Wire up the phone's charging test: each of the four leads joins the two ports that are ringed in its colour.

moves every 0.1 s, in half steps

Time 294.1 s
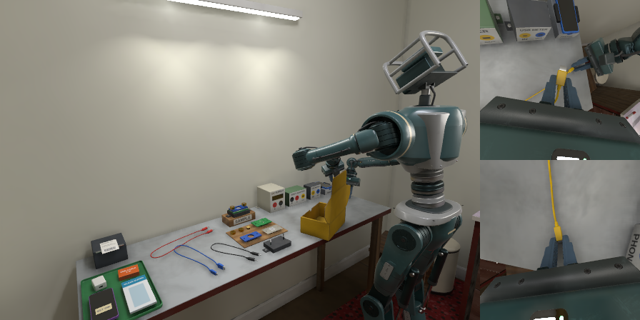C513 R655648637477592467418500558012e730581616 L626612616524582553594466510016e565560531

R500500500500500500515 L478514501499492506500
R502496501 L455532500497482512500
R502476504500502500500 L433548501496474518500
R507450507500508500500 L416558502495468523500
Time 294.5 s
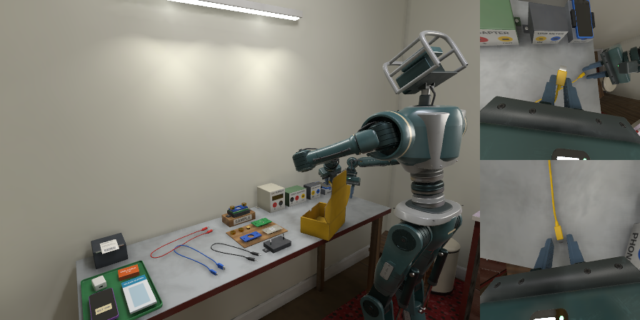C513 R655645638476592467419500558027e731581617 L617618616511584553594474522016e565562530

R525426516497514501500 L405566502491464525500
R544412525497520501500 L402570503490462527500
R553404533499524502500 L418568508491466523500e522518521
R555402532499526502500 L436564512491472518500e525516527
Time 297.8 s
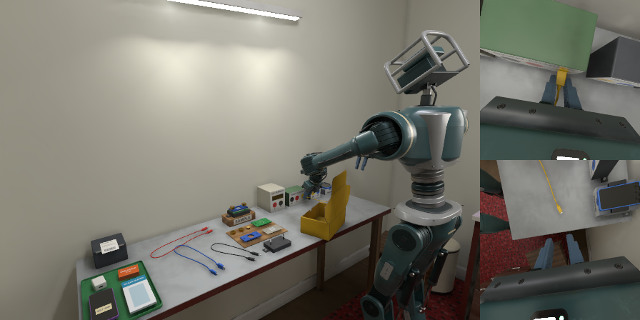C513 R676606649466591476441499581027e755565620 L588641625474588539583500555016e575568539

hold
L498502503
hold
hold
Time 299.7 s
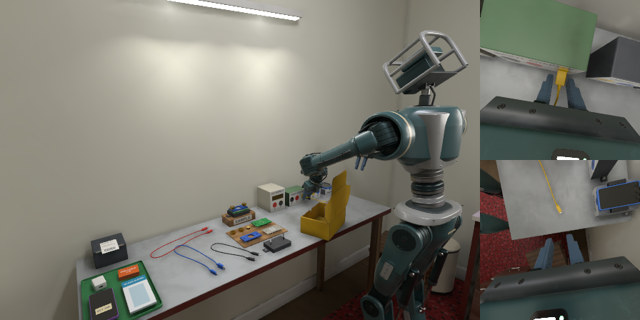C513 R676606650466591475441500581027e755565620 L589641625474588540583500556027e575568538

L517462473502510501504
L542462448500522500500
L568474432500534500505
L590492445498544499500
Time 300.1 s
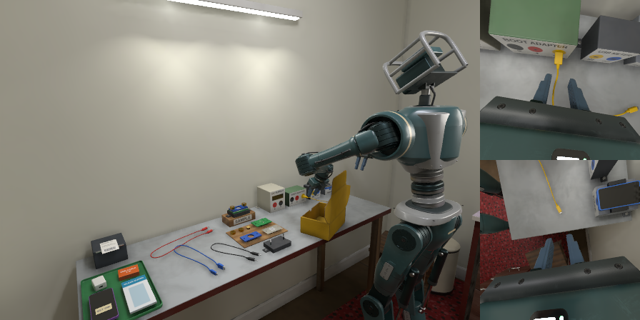C513 R676606650466591475441500581027e755565620 L598633614480587544591500542033e568566531

L601504473497552501500e503498507
L607506505497556501500e518494535
L607502533497556501500e532494555
L603500550497556501500e543492567
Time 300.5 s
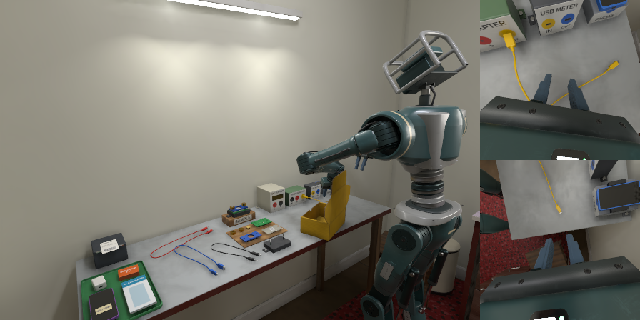C513 R676606650466591475441500581027e755565620 L620634614498588547600501502033e572565537

L605498558497558501500e551488569
L603496562497558501500e561484573
L600502559497556501500
L585520553499552502500
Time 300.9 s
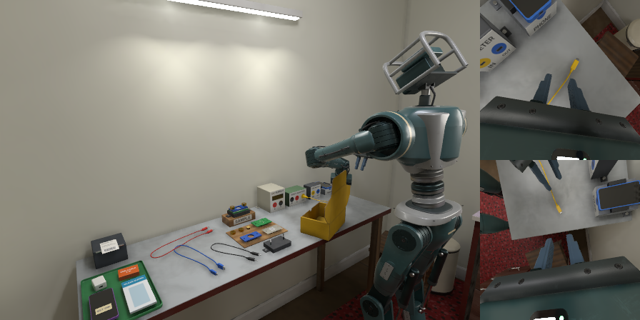C513 R676606650466591475441500581027e755565620 L643634628517589541592501460033e585563553

L565542540500546500500
L534550521500532500500
L510546506500518500500
L498528499
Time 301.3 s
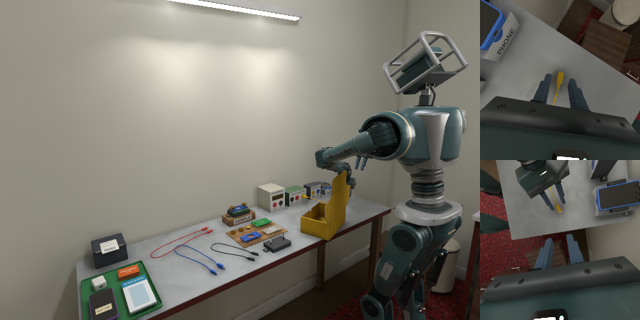C513 R676606650466591475441500581027e755565620 L651643633527590535579501438033e596567558

hold
hold
hold
hold
L502504501500500500496
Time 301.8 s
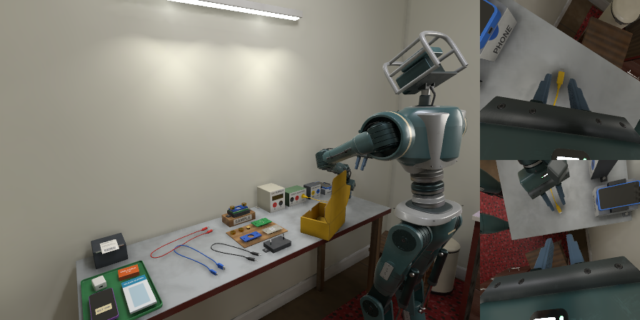C513 R676606650466591475441500581027e755565620 L651645633527590535578501438033e597567557

L501508503500498500500
L501510503500498500495
L501510503
L502512501
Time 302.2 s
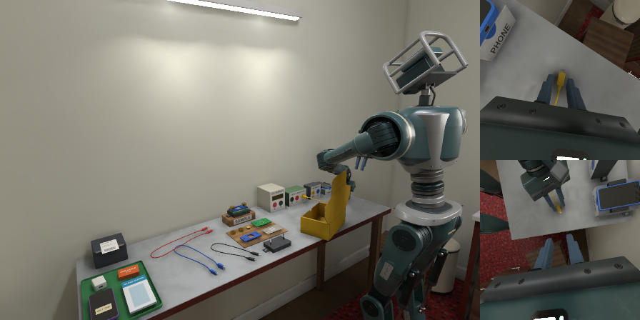C513 R676606650466591475441500581027e755565620 L652647634527590536579501439026e598568557

L502512501500498500500
L499512502
L499510502
L500510500
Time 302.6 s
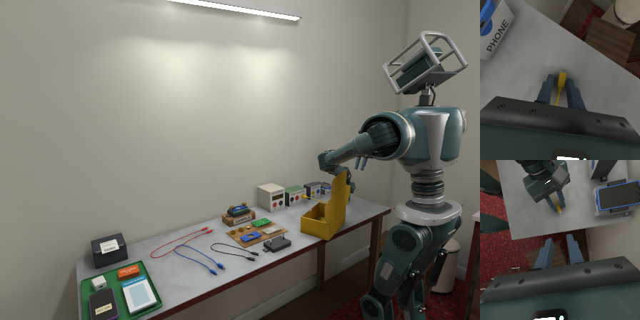C513 R676606650466591475441500581027e755565620 L652649634526590536579501439026e599570557

L500500500
hold
hold
hold
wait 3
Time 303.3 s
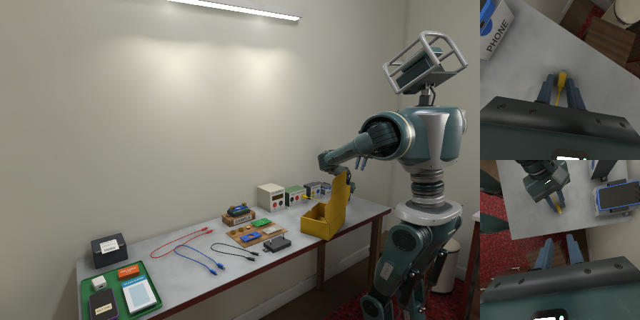C513 R676606650466591475441500581027e755565620 L652649634526590536579501439026e599570557

L500498500500500500474
hold
hold
hold
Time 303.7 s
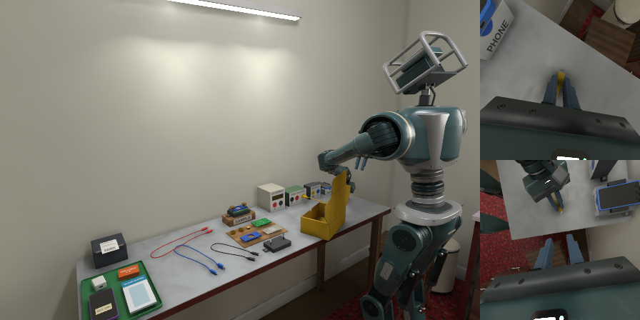C513 R676606650466591475441500581027e755565620 L652648634526590536579501439012e599569557

hold
hold
L500478500500492500500
L497454501500482500500
L484438499500470500500
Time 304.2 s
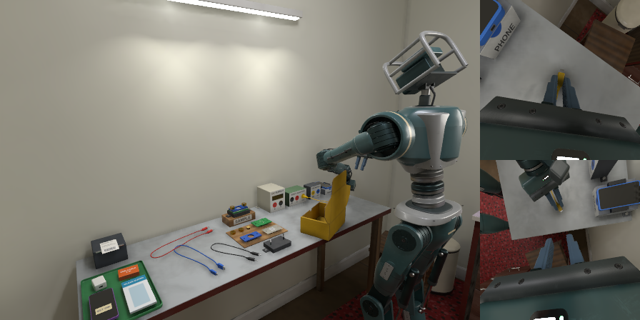C513 R676606650466591475441500581027e755565620 L651644634524590538583501445012e597567558

L469440497500460500500
L451458496500452500500
L435480495498448499500
L429492493498448499500
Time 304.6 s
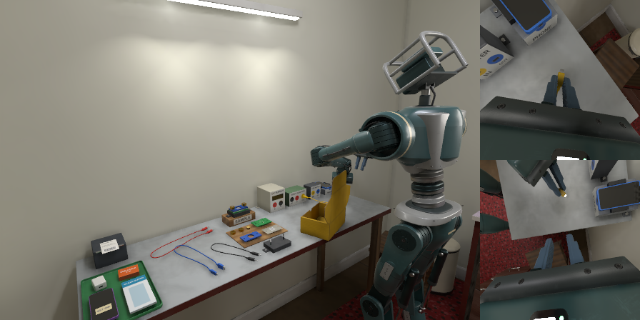C513 R676606650466591475441500581027e755565620 L641634633510590543597501476012e589563555

L426494494500448500500
L427496492500448500500
L429496493500448500500
L426496494500448500500
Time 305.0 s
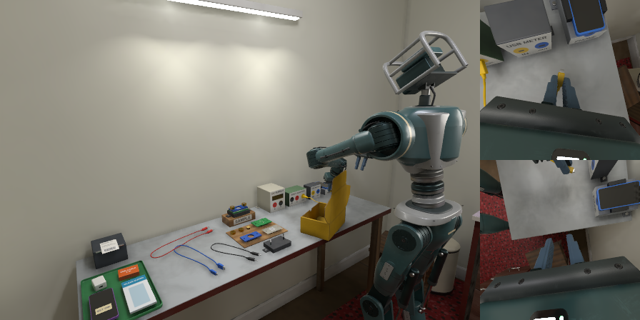C513 R676606650466591475441500581027e755565620 L625633631493590544599501515012e584564551

L428498495500448500500
L433510501500452500500e498502496
L446522507500460500500
L467530512500472500500
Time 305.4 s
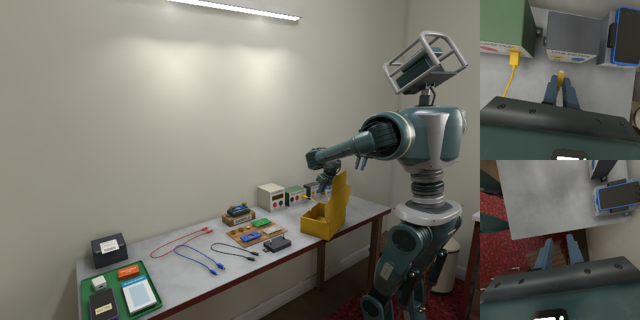C513 R676606650466591475441500581027e755565620 L611635632478590539587500549012e584565550

L483530513500484500500
L492518509500492500500
hold
hold
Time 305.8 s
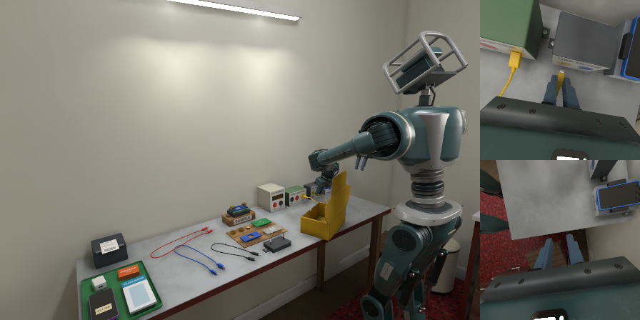C513 R676606650466591475441500581027e755565620 L608639633475590537583500556012e587567551

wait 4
L499500502
L496500507
L495500508
L495500508
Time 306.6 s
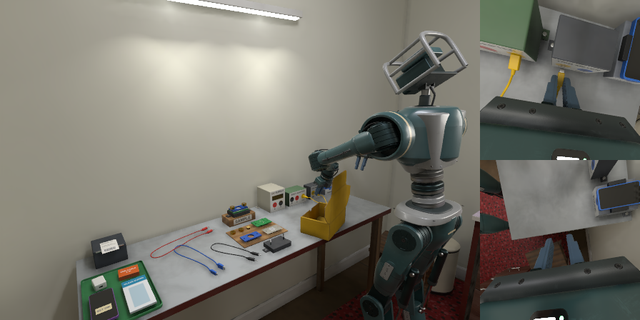C513 R676606650466591475441500581027e755565620 L608639635475590537583500555012e588567552

L493500507
L493500507
L495500508502502501500
L494500510
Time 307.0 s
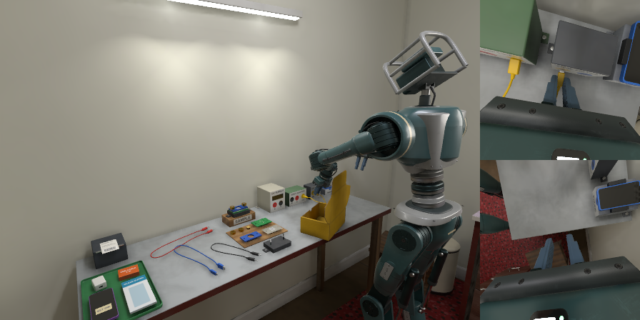C513 R676606650466591475441500581027e755565620 L607639636475590537583500555012e588567552

L493500512
L491500515
L488500519
L486502519
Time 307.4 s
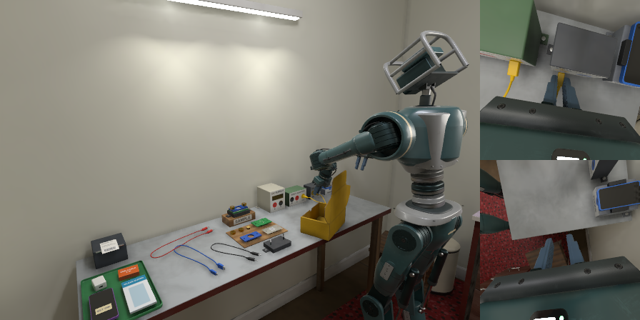C513 R676606649466591475441500581027e755565620 L606639637476590536584501555012e589567553

L485502521
L485502521
L482502524
L479502530
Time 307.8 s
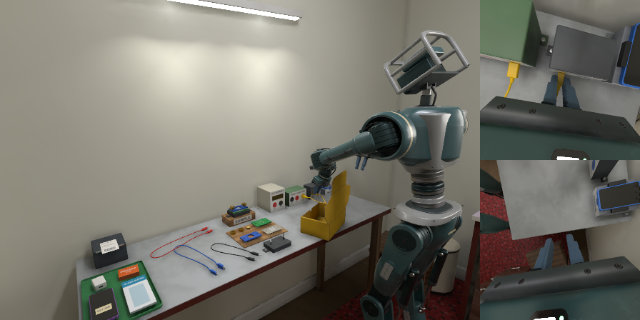C513 R676606649466591475441499581027e755565620 L606639637476591535583501555012e590567554

L498504503500500500500
hold
hold
hold
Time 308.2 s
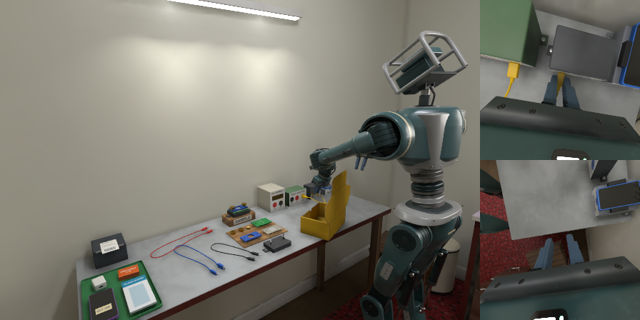C513 R676606650466591475441500581027e755565620 L606639637476591534583501555012e589567554

hold
hold
L499502502500500500500
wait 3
L500500500
hold
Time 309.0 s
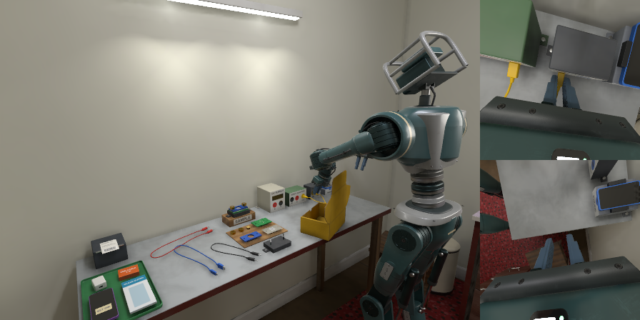C513 R676606650466591475441500581027e755565620 L606639637476591534583501555012e589567554

hold
hold
R489484479498492503500 L500500500500500500511
R477464457493482507500 L501498498
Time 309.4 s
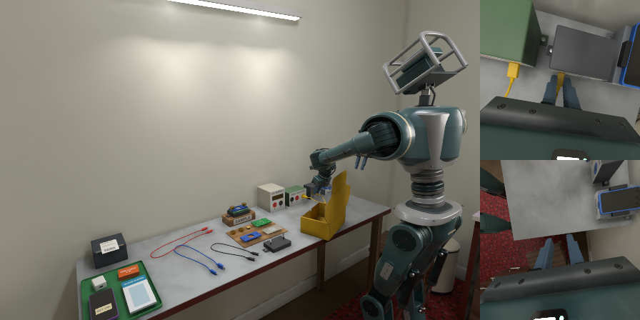C513 R674604647465590473438500578027e755565620 L606639637476591534583501555018e589567554

R464444437488472511500 L505482492502504501500
R456432423486464515500 L512460481502510501500
R451424413484460514500 L513434468502522501500
R452420411483460513500 L511416460504534500500
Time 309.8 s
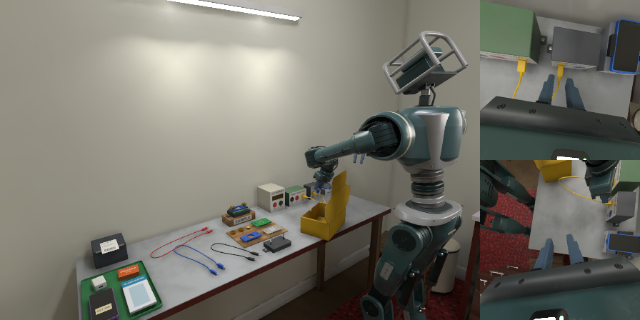C513 R665589629467582454419500558027e749565623 L608628632480590539590501544023e583563550

R454426415481462512500 L505410458506544501500
R458434424482466510500e445492517 L502412459505550503500
R468448442485474505500e456482518 L499414460506554501500
R479466461491482504500e471484513 L499414460504554500500
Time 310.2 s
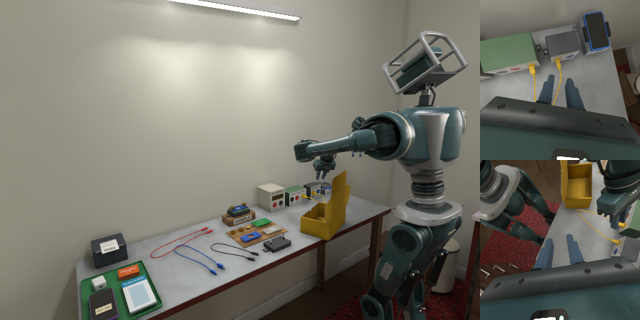C513 R657575615475575438408500538027e738563627 L609609623495588548600501508023e568553539

R489484479 L499412460504554500500
R497496493497498501500 L500414462506554499500
L500414462506554499500
L498414461506554499500
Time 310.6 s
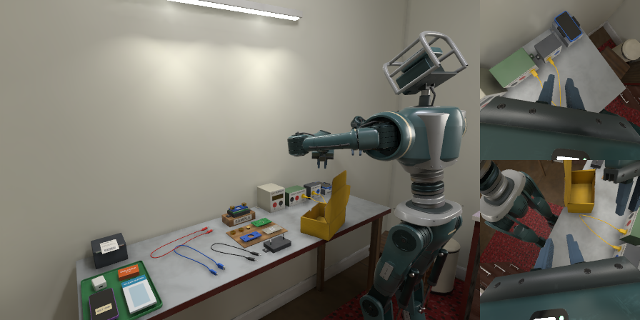C513 R656574613476573436407500536027e736562627 L609590614516585549595501468023e558543527

L500420462505552496500
L499430467505544496500e484468462
L499446476504534498500
L500464486501524498500
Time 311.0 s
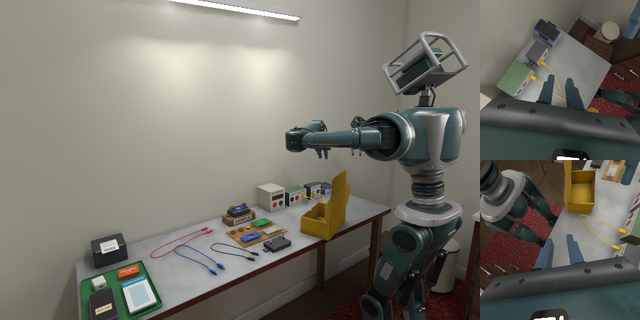C513 R656574613476573436407500536027e736563627 L609576608532583545581501441023e555536518

L500482493500512500500
hold
L500500500
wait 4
B500502501
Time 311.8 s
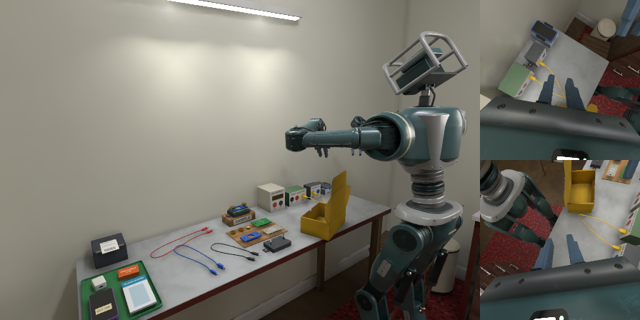C513 R656574613476573437407500536027e736563627 L609574607533583544579501439023e554536518

B500505502
B501509503
B501511504
B501513504
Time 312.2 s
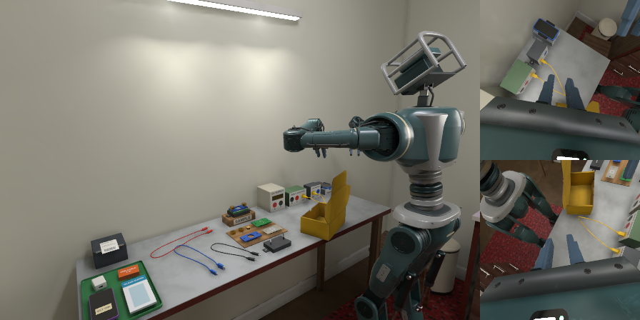C513 R652574611476573436406500535027e732563626 L605574605533583544580501440023e551536515

B501516505
B501519506
B501521508
B501523508
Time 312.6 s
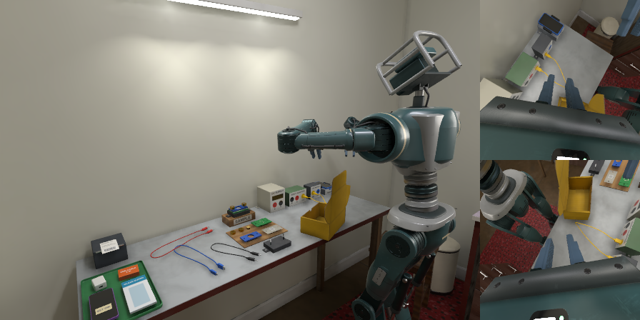C513 R643574607477573436406500533027e723563623 L596574599532583545581501441023e544536509

B502525509
B502527509
B502529510
B502531511
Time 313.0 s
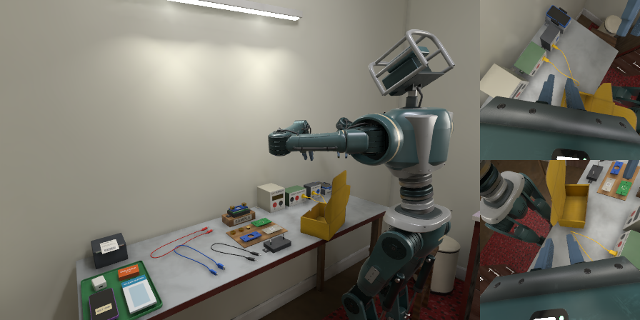C513 R630574600479573435405500531027e709563619 L584574591531583546582501443023e534536499

B502532512
L500500500 B502534512
B502536512
B502536512
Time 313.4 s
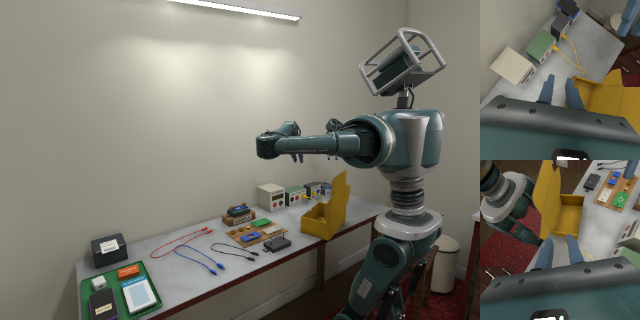C513 R614574591481573434404500527027e692563612 L568574581529583547584501447023e522536487

B502537513
B502538514
B502539514
B502539513
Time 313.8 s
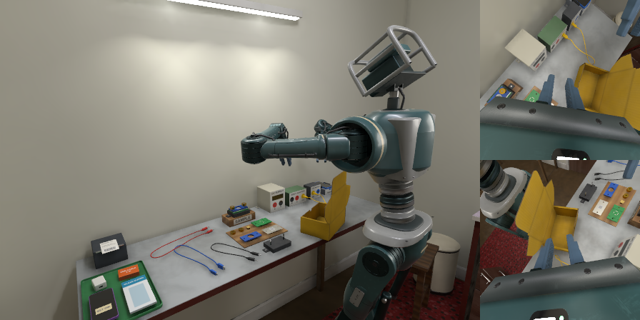C513 R596574580484573434403500523027e674563604 L551574567527583548587501450023e509536472

B502540513
B502540514
B502539514
B503539514
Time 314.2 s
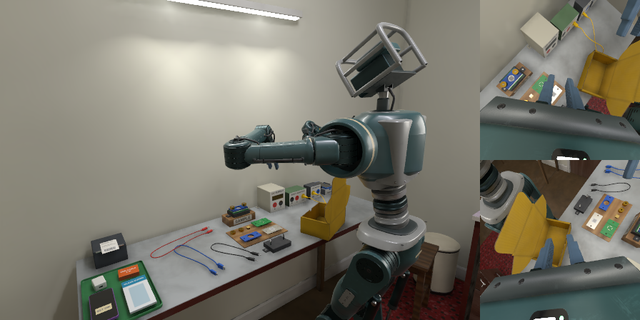C513 R579574567487573433402500519027e655563595 L533574553525583549589501454023e495536456

B503538514
B502538513
B502537513
B502536512
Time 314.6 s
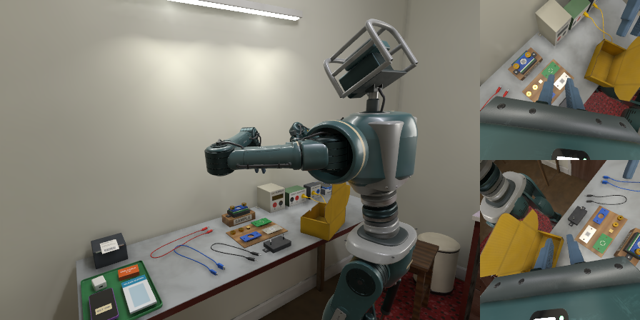C513 R562574555490573433401500515027e637563586 L517574539523583550590501457023e483536440

B502535512
B502533512
B502531511
B502529510
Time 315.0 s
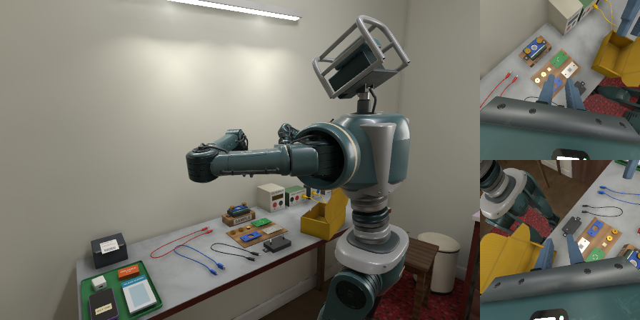C513 R547574543492573432401500511027e621563577 L503574526521583551592501461023e473536426

B501528510
B501526509
B502524508
B502521507
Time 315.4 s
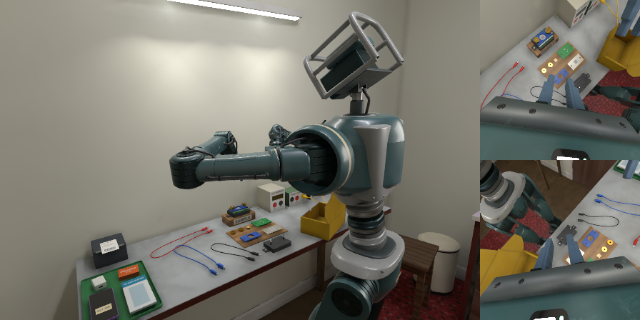C513 R537574534494573432400500509027e609563570 L493574515520583552593501463023e465536415

B501519507
B501517506
B501514505
B501511504
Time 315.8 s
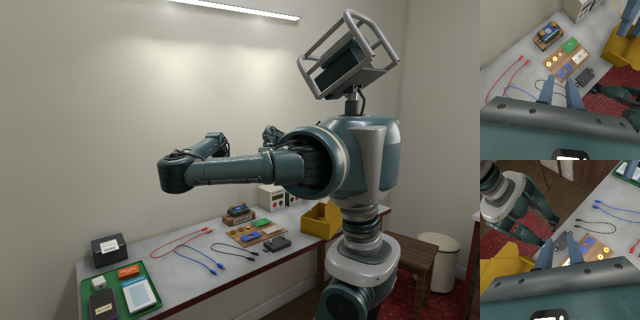C513 R530574527495573432400500507027e602563565 L486574508519583552594501465023e461536407

R501500503 B500509503
B500506502
B500504501
hold
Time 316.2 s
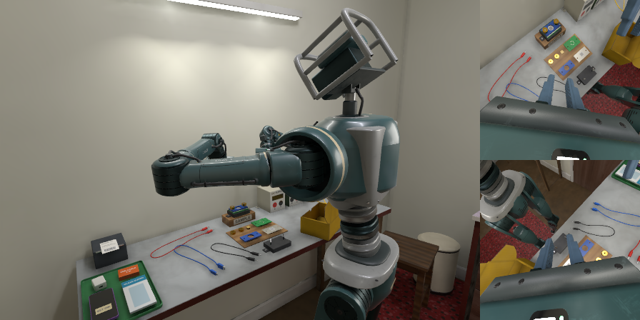C513 R527574525496573432400500506027e599563563 L484574505518583552594501466023e459536404

hold
hold
hold
hold
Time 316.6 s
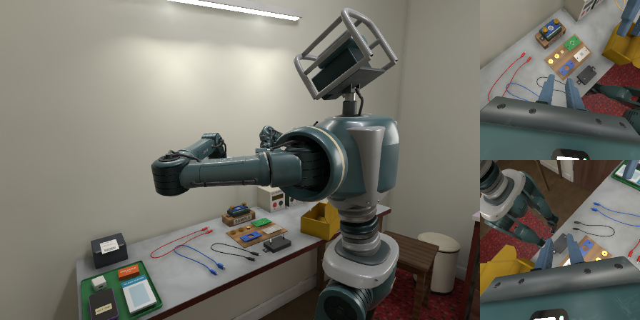C513 R527574525496573432400500506027e599563563 L484574505518583552594501466023e459536404

L502510497500510500503
L507520493500522500504
L509530489497534501500
L509540485497544501503
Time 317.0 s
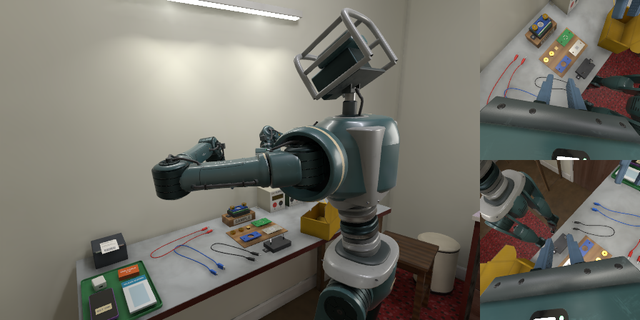C513 R527574525496573432400500506027e599563563 L485579503528584547585501448030e459538404

L514550481499550502500
L517554480499552502500
L520558479497554501500
L520560479499552502503
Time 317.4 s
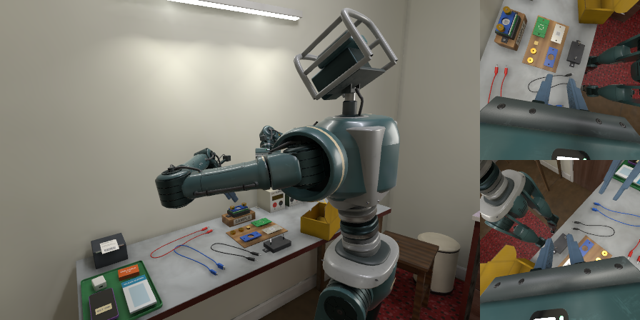C513 R527574525496573432400500506027e599563563 L489591499543585531559500419033e460545407

L521564478499552502500
L523568474499552502500
L526574474499554502500
L527580475499554502500
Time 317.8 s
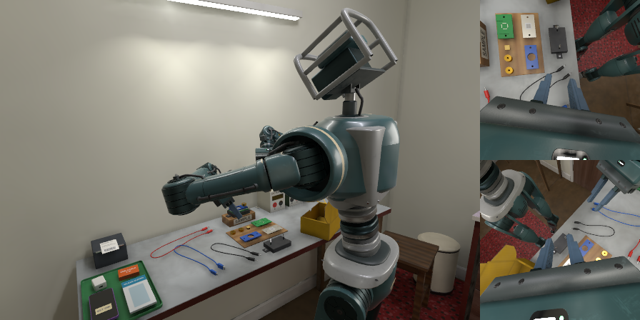C513 R527574525496573432400500506027e599563563 L495607494551585512522500402033e461552412

L529582473499552502500
L529584473501552503500
L530586474501552503500
L530588474501552503500e519530538
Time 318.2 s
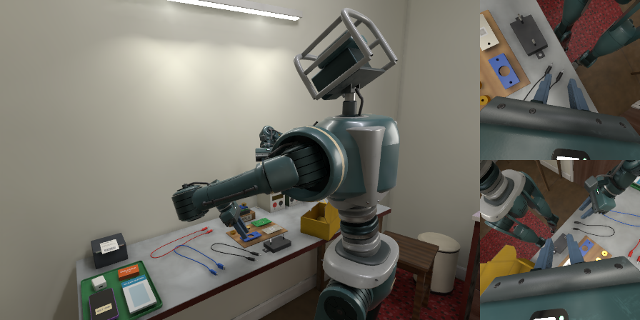C513 R527574525496573432400500506027e599563563 L501626488550586491483500402033e465560420

L522588480501546503500
L513584487501538503500
L507568493501528503500
L501546498500516500500
